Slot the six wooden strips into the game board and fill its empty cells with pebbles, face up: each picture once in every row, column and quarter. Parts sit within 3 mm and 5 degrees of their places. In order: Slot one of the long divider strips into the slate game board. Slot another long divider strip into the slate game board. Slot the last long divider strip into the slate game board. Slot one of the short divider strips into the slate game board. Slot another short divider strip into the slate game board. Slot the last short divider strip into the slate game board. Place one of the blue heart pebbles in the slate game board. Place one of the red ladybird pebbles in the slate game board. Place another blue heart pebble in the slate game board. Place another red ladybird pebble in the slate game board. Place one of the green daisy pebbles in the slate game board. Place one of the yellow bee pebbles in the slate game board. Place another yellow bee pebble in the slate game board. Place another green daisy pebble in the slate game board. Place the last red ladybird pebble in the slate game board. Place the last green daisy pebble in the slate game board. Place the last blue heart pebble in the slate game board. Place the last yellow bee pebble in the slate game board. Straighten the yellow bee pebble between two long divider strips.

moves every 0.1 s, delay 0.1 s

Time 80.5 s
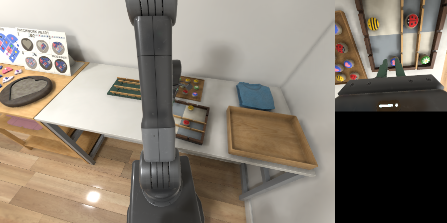C550 R504655398501600500470500405020e491522344

R462500540500498501500
R462499540
R462499540
R462499540501499500500
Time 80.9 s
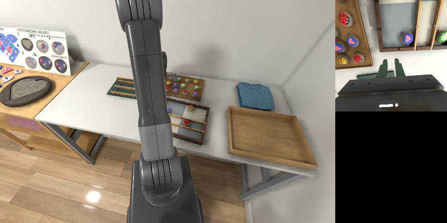C550 R489656413500600500472500404020e485527350

R463499540501498500500
R462499540
R462500540500498501500
R462500539
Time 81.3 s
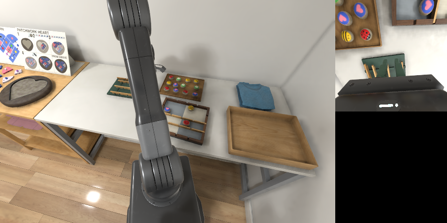C550 R473655430500600500474500403020e477535359

R463500539
R463499540501499500500
R463500540501498500500
R463502540
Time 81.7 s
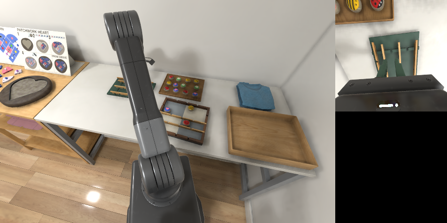C550 R455656450501600500476500403020e466551370

R464505538501499501500
R472510530
R481513520500499500500
R491510510
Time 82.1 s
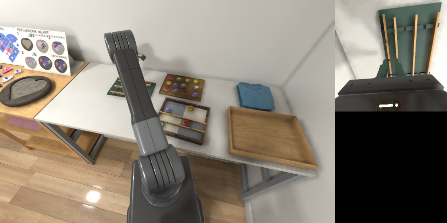C550 R443660463500600499478500403020e459567378

R497506503
R501501499501500501500
hold
hold
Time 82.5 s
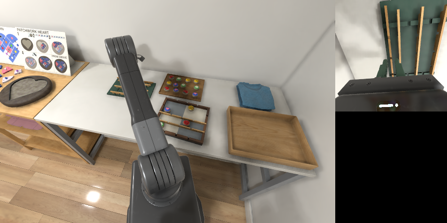C550 R442661464500600500478500402020e459569379

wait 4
R502499499
hold
hold
hold
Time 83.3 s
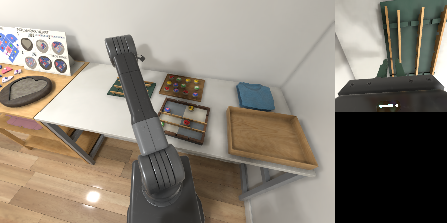C550 R442661464500600500478500402020e459569379

R500508499
R500516499
R500518499
R500514499
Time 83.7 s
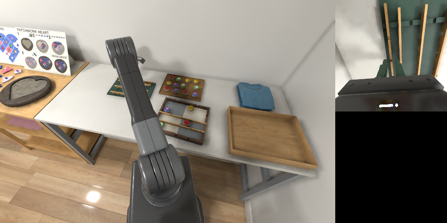C550 R442667464500600500478500402020e459572380

R500510499
R501507499
hold
hold
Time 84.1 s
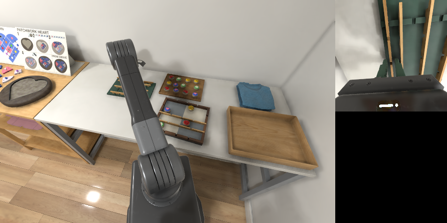C550 R442670464500600500478500402020e458573381

hold
R500499500500500500480
hold
R501499499
hold
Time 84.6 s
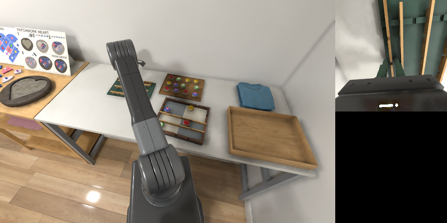C550 R442670464500600500478500402012e458574381

hold
hold
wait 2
R500491499
R502482497
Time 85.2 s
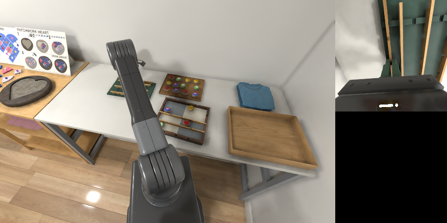C550 R442669464500600500478500402005e458573381

R512473490
R523471481
R534476471500501500500
R540487464500502500500
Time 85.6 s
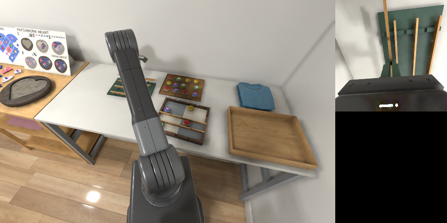C550 R450659457500600500477500403005e464558375

R544495462
R545498462499501500500
R545499462499502500500
R544499462
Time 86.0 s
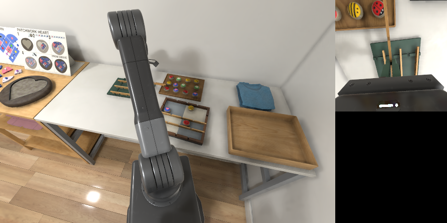C550 R467658443499600500475500403005e471547368

R544499462500502499500
R544499462
R544499462500502500500
R544499462
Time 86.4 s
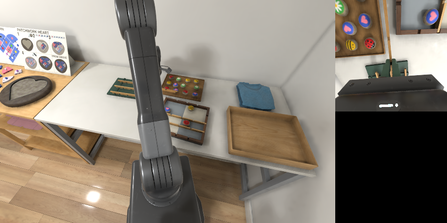C550 R488658425499600500472500404005e483534359

R544499462500502500500
R544499462
R544499462500501499500
R543500462499502499500
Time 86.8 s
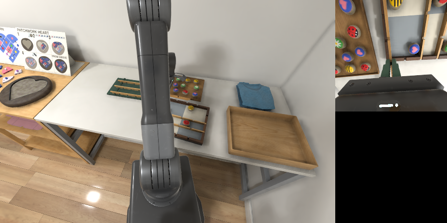C550 R506658409499600501471500404005e493527351

R543502462
R542504463500502500500
R534509470
R524513478
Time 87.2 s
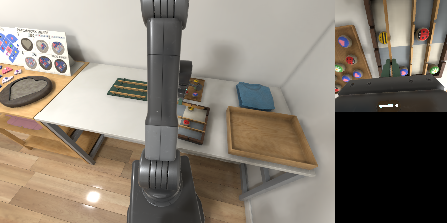C550 R522659396499600500468500405005e500524347

R513511488
R504506496
R500502499500500499500
hold
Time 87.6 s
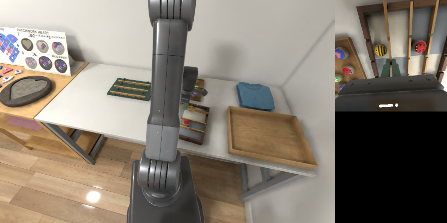C550 R527663392500600500468500405005e504526349

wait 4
R499499499
R498499499
hold
hold
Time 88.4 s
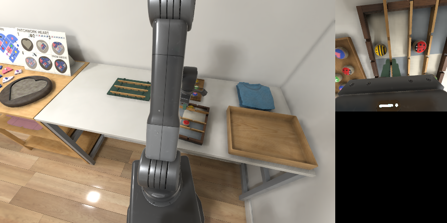C550 R526663392500600500468500405005e504526349

hold
R500506499
R500512499
R500513499
R500509500
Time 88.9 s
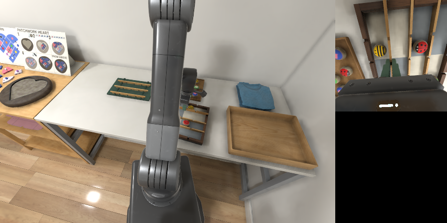C550 R526667391500600500468500405005e504528352

R500508499
R500507499
R499505499
hold
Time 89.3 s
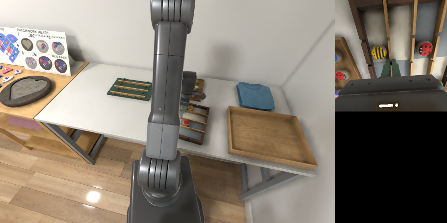C550 R527670392500600500468500405005e505529354

hold
R500499499
hold
hold
hold
R499500499500500500515
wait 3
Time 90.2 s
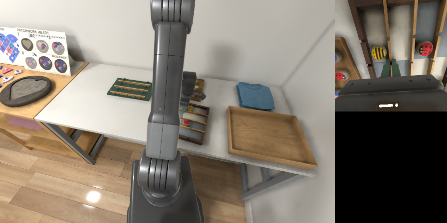C550 R526670392500600500468500405005e505529354

hold
R500499499
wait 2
R500493499
R498485500
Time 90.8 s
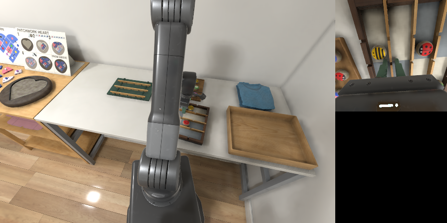C550 R527669391500600500468500405020e505529353

R489474503500499500500
R478469508
R465474514500498500500
R456484518500498500500
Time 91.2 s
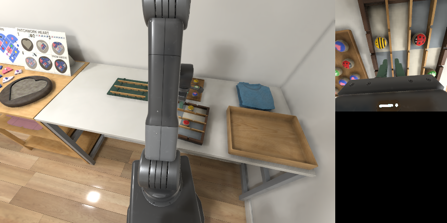C550 R518658395500600500469500405020e499523346

R451492520500498500500
R450497521500498500500
R450499521500498501500
R450500521500498501500
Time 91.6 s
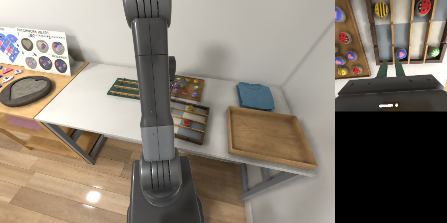C550 R497656404500600500472500404020e488525348

R450499520500498501500
R450500520500498500500
R451499520501498500500
R451500520501497501500
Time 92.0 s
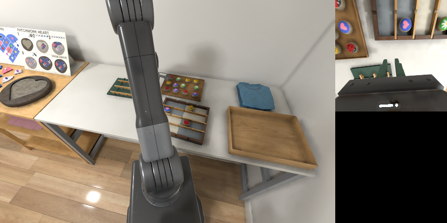C550 R478656412501600500475500403020e480528350

R451502521
R453505520500498501500
R462508515
R474511510500499500500
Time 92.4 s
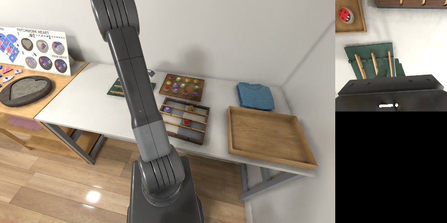C550 R456659422500600500478500402020e467535356

R487509505
R497505501
R501501499
hold
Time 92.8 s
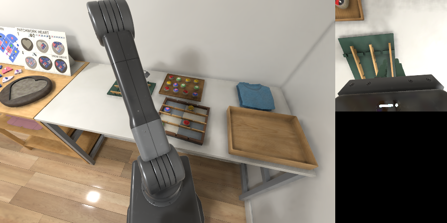C550 R453661423500600500478500402020e465538358

hold
hold
hold
R502499499
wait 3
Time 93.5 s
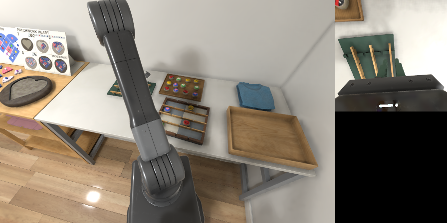C550 R453661423500600500478500402020e465538358

R501508500
R500516500
R500518500
R500514499
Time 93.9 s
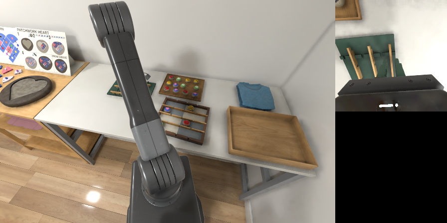C550 R453666423500600500478500402020e464540359

R501511499
R501507499
hold
hold
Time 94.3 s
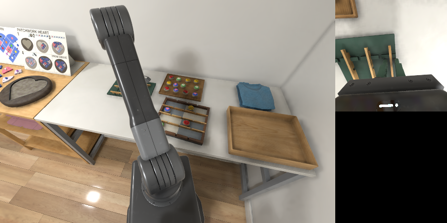C550 R453670423500600500478500402020e463543362

R500499499500500500480
hold
hold
hold
hold
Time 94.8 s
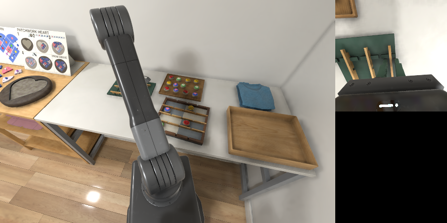C550 R453670423500600500478500402005e463543362

hold
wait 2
R501492499
R502483498500501500500
R508475493500504500500
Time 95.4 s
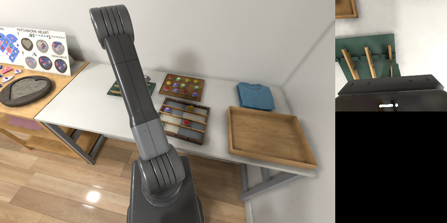C550 R453667423500600500478500402005e464541360

R516473487500509500500
R523479480500514501500
R528487476500517500500
R530493474500518500500
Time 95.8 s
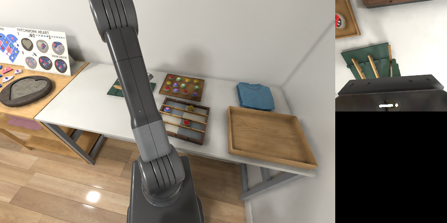C550 R462659416500600500460500408005e470532353

R531496473500519500500
R531498473500519500500
R531499473500519499500
R530499473500519500500
